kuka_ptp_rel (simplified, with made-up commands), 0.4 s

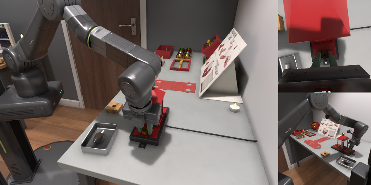R joints 39 65 44 18 76 -106, 587 -417 43, 13 27 -95, 89 -46 -1, 24. Torso joints 430. Base. Camera 520 -906 451, 9 88 -47, 99 -12 -4

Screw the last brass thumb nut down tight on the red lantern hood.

PTP_REL {A1 0.05, A2 0.22, A3 -0.44, A4 0.24, A5 0.42, A6 50.84}
GRIP(18.7)
